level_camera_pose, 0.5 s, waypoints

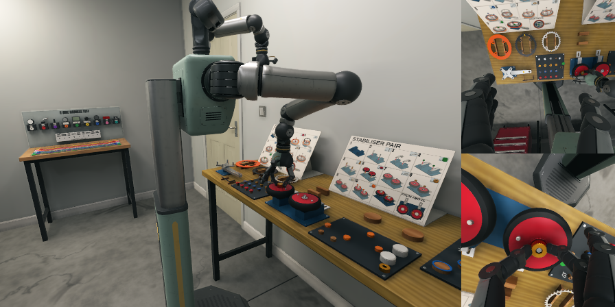R 208 399 1027, -4 100 3, -85 -5 52, 18, tips 0 -17 143, 23 78 145, 0 18 146, -23 78 145. L 165 -34 1353, 0 100 0, 36 0 -93, 126, tips 0 76 145, 23 -74 147, 0 -74 147, -23 -74 147. Base. Camera 495, -1 24 97, 100 3 0
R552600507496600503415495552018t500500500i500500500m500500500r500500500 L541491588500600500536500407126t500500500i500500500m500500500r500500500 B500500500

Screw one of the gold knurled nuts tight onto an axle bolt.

R552603506496600503425495566003t500532482m500452467 L541492588
